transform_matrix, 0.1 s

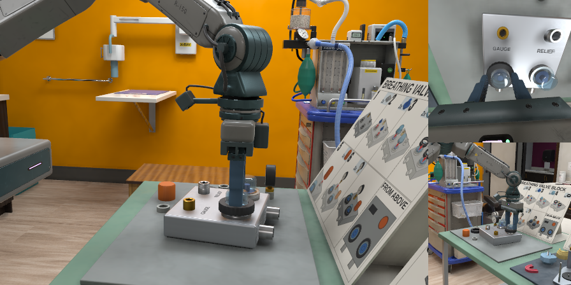R 629 -93 85, 0 0 -100, 3 100 0, 44. Base. Camera 642 -716 290, -8 98 -20, 100 9 3
matrix: -0.999 0.033 0.000 0.629 0.033 0.999 -0.001 -0.093 0.000 -0.001 -1.000 0.085; gripper: 0.044
base: 0.000 0.000 0.000

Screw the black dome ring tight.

matrix: -0.999 0.033 0.000 0.629 0.033 0.999 -0.001 -0.093 0.000 -0.001 -1.000 0.086; gripper: 0.039
